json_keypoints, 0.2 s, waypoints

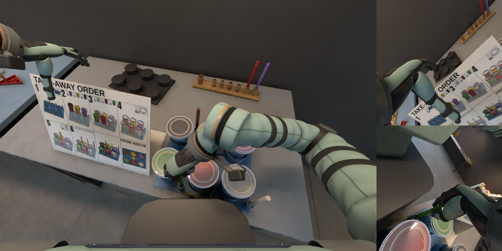R 223 21 176, 0 0 -100, -26 97 0, 7, tips 13 28 105, 20 47 105, 5 48 105. L 416 294 325, 0 -1 -100, -97 24 0, 81, tips 13 24 95, 18 -102 96, 3 -103 97. Base. Head 0 52. Camera 108 1 583, 56 0 -83, 0 -100 0
{"right": {"points": [222.9, 21.2, 295.6, 226.4, 8.3, 175.6, 219.4, 34.4, 175.6], "thumb": [13.0, 28.0, 104.6], "index": [19.7, 47.4, 105.1], "middle": [5.3, 47.8, 105.4]}, "left": {"points": [416.1, 295.0, 445.4, 367.5, 306.5, 325.2, 465.1, 282.2, 325.5], "thumb": [12.6, 24.1, 95.3], "index": [18.0, -102.4, 96.2], "middle": [3.0, -103.0, 96.6]}, "base": [0.0, 0.0, 0.000], "head": [0.000, 0.900]}

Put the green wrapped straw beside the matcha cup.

{"right": {"points": [222.2, 21.3, 292.3, 225.6, 9.4, 172.3, 219.1, 33.5, 172.3], "thumb": [13.1, 29.0, 104.4], "index": [20.3, 47.0, 105.7], "middle": [5.2, 47.3, 105.0]}, "left": {"points": [416.5, 295.6, 445.1, 367.9, 307.0, 325.0, 465.5, 282.7, 325.3], "thumb": [12.6, 24.3, 95.2], "index": [17.7, -102.3, 96.4], "middle": [3.4, -103.0, 97.0]}}
